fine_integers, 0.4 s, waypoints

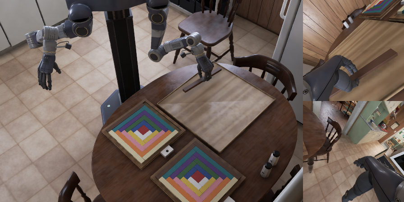R 332 -400 264, 0 0 -100, 88 -48 0, 96, tips 15 -12 123, 21 106 124, 4 106 125, -13 107 122, -28 104 102. L 330 410 64, 0 1 -100, -91 -42 0, 19, tips 15 -29 124, 24 -62 125, 6 -63 125, -10 -42 56, -22 -41 51. Base. Camera 1575 -97 1434, -64 10 -76, 21 98 -5
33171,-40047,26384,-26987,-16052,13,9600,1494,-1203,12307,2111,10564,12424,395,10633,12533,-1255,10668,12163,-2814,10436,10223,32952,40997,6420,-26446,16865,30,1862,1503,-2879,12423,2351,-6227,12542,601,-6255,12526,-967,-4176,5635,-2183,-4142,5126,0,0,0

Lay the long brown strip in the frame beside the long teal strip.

33178,-40050,26376,-26982,-16050,9,9600,1492,-1200,12307,2113,10562,12425,393,10631,12533,-1256,10666,12164,-2815,10434,10224,36509,34880,7077,-23512,20701,-262,331,1625,-4669,11910,2262,-5417,12350,621,-5447,12220,-1065,-4301,5554,-2159,-4175,5116,0,-12,-3
